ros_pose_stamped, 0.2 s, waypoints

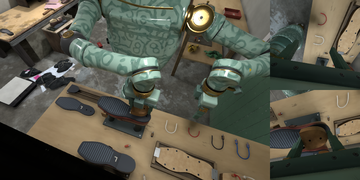R 434 117 1024, 0 1 -100, 1 100 1, 64. L 336 340 1006, 0 0 -100, 100 -2 0, 88. Base. Camera 686 163 1498, -56 -16 -81, -32 95 3
right_pose: {position: {x: 0.4343, y: 0.1174, z: 1.0244}, orientation: {x: -0.007, y: -1.000, z: -0.004, w: 0.001}}
right_gripper: {position: 0.0641}
left_pose: {position: {x: 0.3357, y: 0.3396, z: 1.0062}, orientation: {x: 0.713, y: 0.701, z: 0.000, w: 0.000}}
left_gripper: {position: 0.0877}
base: {forward: 0.0000, left: 0.0000, turn_left: 0.000}

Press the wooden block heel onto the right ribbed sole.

right_pose: {position: {x: 0.4405, y: 0.1336, z: 1.0164}, orientation: {x: -0.007, y: -1.000, z: -0.009, w: -0.003}}
right_gripper: {position: 0.0542}
left_pose: {position: {x: 0.3356, y: 0.3392, z: 1.0063}, orientation: {x: 0.713, y: 0.701, z: 0.000, w: 0.001}}
base: {forward: 0.0001, left: 0.0001, turn_left: 0.000}
